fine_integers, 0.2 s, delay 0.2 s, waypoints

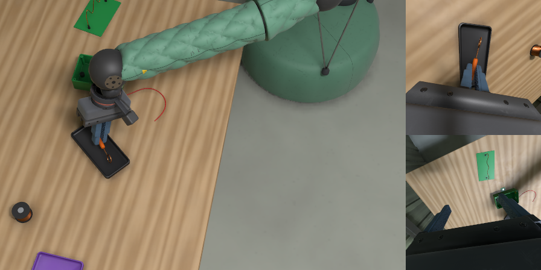R 691 -586 244, 0 0 -100, 0 100 0, 110. L 985 -363 30, 36 -10 -93, 68 -65 33, 8. Camera 1590 83 1438, -43 -14 -89, -31 95 0
69081,-58627,24367,6,-31404,-21,11000,98527,-36339,2987,26178,11691,4255,816

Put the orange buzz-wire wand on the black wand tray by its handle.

69042,-58607,24376,4,-31413,-7,11000,98737,-36400,2127,26154,11726,4275,0
